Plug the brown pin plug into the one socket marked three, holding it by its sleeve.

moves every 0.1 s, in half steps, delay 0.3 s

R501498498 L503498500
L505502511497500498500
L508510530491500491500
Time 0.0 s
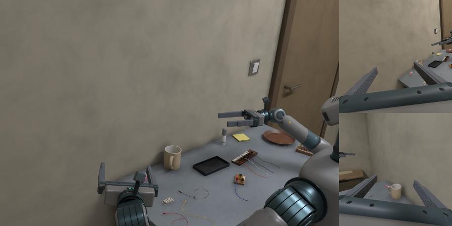C523 R573666631402507484485514598128e711702621 L476647486484507598598511516128e514722423

R503498500 L514522559482498484500
L521534587473496476500
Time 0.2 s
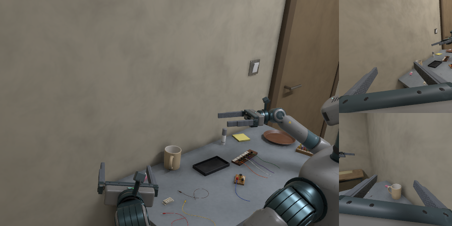C523 R573666631402507484485514598128e711702621 L476647486484507598598511515128e514722423

L527542609468494472500
L533548618465490470500e462448497
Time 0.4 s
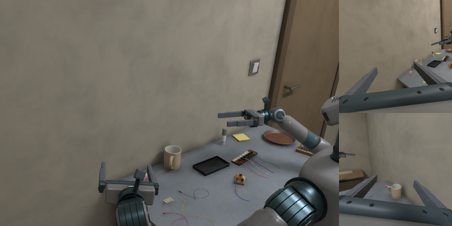C523 R573666631402507484485514598128e711702621 L477649490484512598599508515128e514721423

L538552621462486470500e454438506
L542552622463482473500e447430518
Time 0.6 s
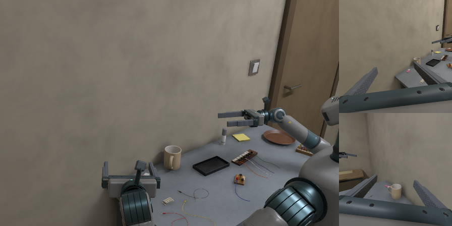C523 R573666631402507484485514598128e711702621 L478652498484521596599502516128e512718421

L547554618463476476500e443426535
L553554615465472480500e441426561
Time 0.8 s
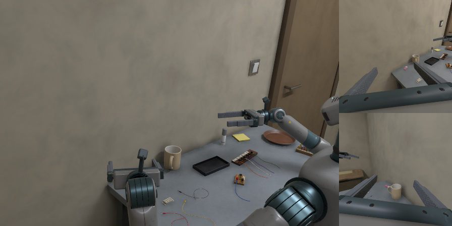C523 R573666631402507484485514598128e711702621 L481656508483532593598495519128e508713421

L557554608467466481500e441432591
L559552602469464485500e448442623
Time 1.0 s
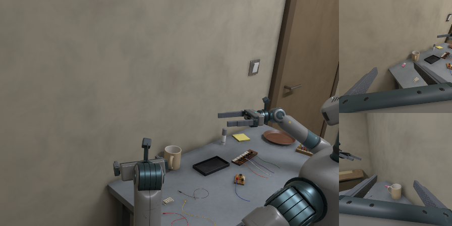C523 R573666631402507484485514598128e711702621 L484660518481543588596490526128e504708423

L561550596474460488500e458450640
L561548589477458494500e465442637
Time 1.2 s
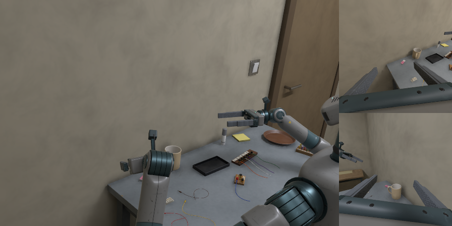C523 R573666631402507484485514598128e711702621 L488665527476553581593488535128e499702429

L563548580480456498460e469430628
L564548571483456500460e476422626
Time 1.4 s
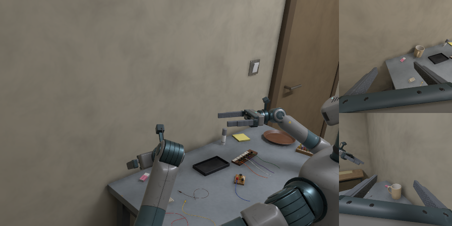C523 R573666631402507484485514598128e711702621 L493670535470560574588488546128e495698440

L565546564488458503460e479410614
L562544555491462506460e481394598
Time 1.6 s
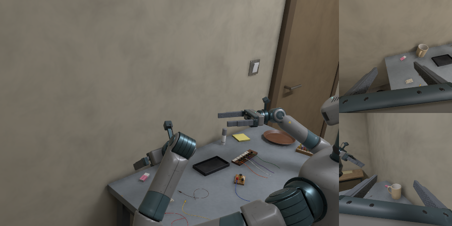C523 R573666631402507484485514598128e711702621 L498674542462565566582490557123e493693451

L556542546493466507460e481374580
L555544537495468506471e490360579
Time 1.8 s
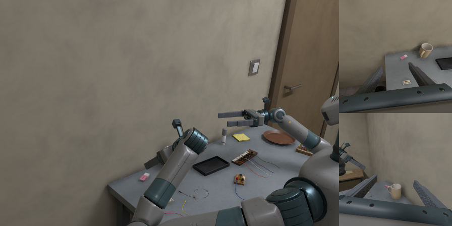C523 R573666631402507484485514598128e711702621 L503678548454568558574493567083e491686460

L556548536497470508500e503354591
L559552535499470509500e516356608
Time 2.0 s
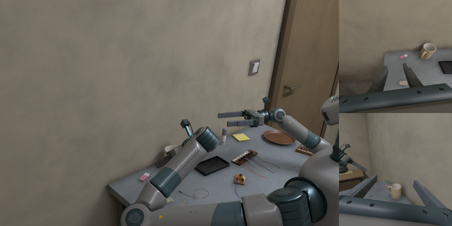C523 R573666631402507484485514598128e711702621 L508681553447568552567496574043e489677468

L563560536501474513500e536370625
L568572542504478515500e552392639
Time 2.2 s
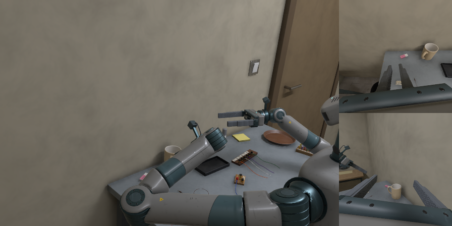C523 R573666631402507484485514598128e711702621 L512685556441567546561498580024e489665474

L570586551505490516500e564418640
L563594560508506516500e564434620
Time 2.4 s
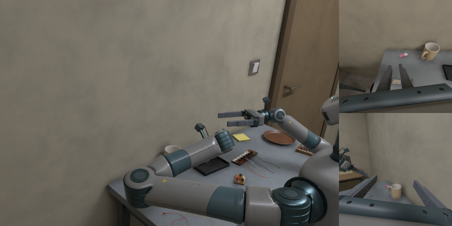C523 R573666631402507484485514598128e711702621 L517689559436565541554500584024e491655484

L547592561509522511500e552446585
L527578554507530507500e528462543
